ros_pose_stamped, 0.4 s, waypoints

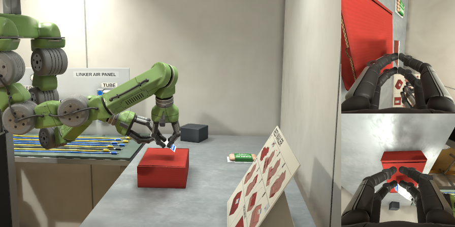R 589 -56 181, 0 34 -94, -100 0 0, 4, tips 18 -10 146, 18 9 147, -18 9 146, -18 -10 147. L 525 72 172, 89 13 -44, 44 0 90, 0, tips 19 6 146, 18 -5 147, -18 -7 145, -18 5 146. Base. Camera 736 -1481 531, -9 98 -17, 100 9 -1
right_pose: {position: {x: 0.5892, y: -0.0564, z: 0.1807}, orientation: {x: -0.697, y: 0.696, z: 0.121, w: 0.120}}
right_gripper: {position: 0.0035}
right_thumb: {thumb_x: 0.0185, thumb_y: -0.0101, thumb_z: 0.1465}
right_index: {index_x: 0.0184, index_y: 0.0095, index_z: 0.1466}
right_middle: {middle_x: -0.0184, middle_y: 0.0095, middle_z: 0.1463}
right_ring: {ring_x: -0.0184, ring_y: -0.0098, ring_z: 0.1469}
left_pose: {position: {x: 0.5251, y: 0.0717, z: 0.1724}, orientation: {x: 0.575, y: 0.623, z: 0.412, w: 0.335}}
left_gripper: {position: 0.0000}
left_thumb: {thumb_x: 0.0185, thumb_y: 0.0062, thumb_z: 0.1461}
left_index: {index_x: 0.0184, index_y: -0.0052, index_z: 0.1469}
left_middle: {middle_x: -0.0184, middle_y: -0.0069, middle_z: 0.1454}
left_ring: {ring_x: -0.0184, ring_y: 0.0051, ring_z: 0.1460}
base: {forward: 0.0000, left: 0.0000, turn_left: 0.000}

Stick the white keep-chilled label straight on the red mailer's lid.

right_pose: {position: {x: 0.5917, y: -0.0379, z: 0.1754}, orientation: {x: -0.691, y: 0.702, z: 0.124, w: 0.118}}
right_gripper: {position: 0.0036}
right_thumb: {thumb_x: 0.0184, thumb_y: -0.0099, thumb_z: 0.1470}
right_index: {index_x: 0.0184, index_y: 0.0098, index_z: 0.1467}
right_middle: {middle_x: -0.0184, middle_y: 0.0098, middle_z: 0.1464}
right_ring: {ring_x: -0.0184, ring_y: -0.0097, ring_z: 0.1469}
left_pose: {position: {x: 0.5263, y: 0.0694, z: 0.1612}, orientation: {x: 0.574, y: 0.623, z: 0.412, w: 0.336}}
left_thumb: {thumb_x: 0.0185, thumb_y: -0.0045, thumb_z: 0.1404}
left_index: {index_x: 0.0184, index_y: 0.0074, index_z: 0.1414}
left_middle: {middle_x: -0.0184, middle_y: 0.0021, middle_z: 0.1415}
left_ring: {ring_x: -0.0184, ring_y: -0.0060, ring_z: 0.1408}
base: {forward: 0.0006, left: 0.0003, turn_left: 0.000}
